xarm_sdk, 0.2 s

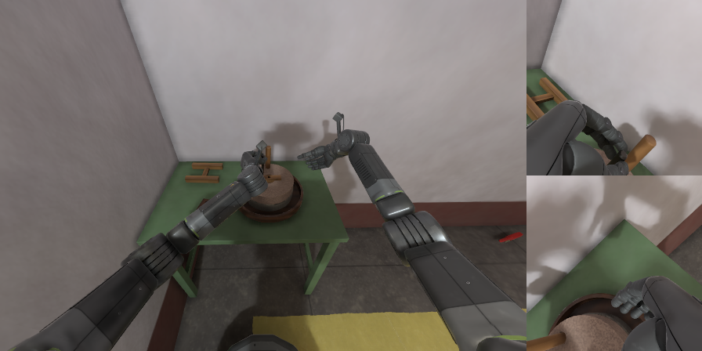R 716 -167 210, 25 82 -52, 58 -55 -60, 76, tips 15 1 124, 21 92 126, 4 92 125, -13 92 122, -27 93 108. L 697 10 227, 73 -55 -41, -61 -80 0, 7, tips 15 -35 124, 24 -56 125, 6 -58 125, -10 -43 56, -22 -42 51. Base. Camera 99 14 656, 75 -1 -66, -1 -100 1
right.set_servo_cartesian([716.1, -167.3, 210.0, -130.8, -37.5, 10.9])
right.set_gripper_position(671)
right.move_thumb(15.3, 1.3, 124.3)
right.move_index(20.7, 92.2, 125.7)
right.move_middle(4.1, 91.9, 125.3)
right.move_ring(-13.0, 92.5, 121.5)
right.move_little(-27.1, 92.5, 108.0)
left.set_servo_cartesian([696.8, 10.4, 227.2, -179.6, -65.6, -37.7])
left.set_gripper_position(61)
left.move_thumb(15.0, -35.1, 124.2)
left.move_index(24.3, -56.4, 125.4)
left.move_middle(6.5, -57.7, 124.9)
left.move_ring(-10.0, -42.9, 55.8)
left.move_little(-21.9, -41.7, 50.6)
base.move(0.0, 0.0, 0.0)

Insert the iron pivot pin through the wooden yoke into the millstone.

right.set_servo_cartesian([715.9, -167.2, 210.2, -130.7, -37.5, 10.9])
right.set_gripper_position(672)
right.move_thumb(14.7, 1.9, 124.3)
right.move_index(21.0, 91.8, 125.7)
right.move_middle(4.1, 92.1, 125.3)
right.move_ring(-13.0, 92.7, 121.5)
right.move_little(-27.4, 93.9, 107.2)
left.set_servo_cartesian([702.2, -11.5, 220.9, -179.8, -65.6, -39.8])
left.set_gripper_position(0)
left.move_thumb(16.2, -43.8, 122.1)
left.move_index(23.2, -51.6, 123.9)
left.move_middle(6.2, -54.5, 123.5)
left.move_ring(-10.4, -42.4, 56.0)
left.move_little(-21.2, -40.9, 51.2)
base.move(0.1, 0.0, 0.0)
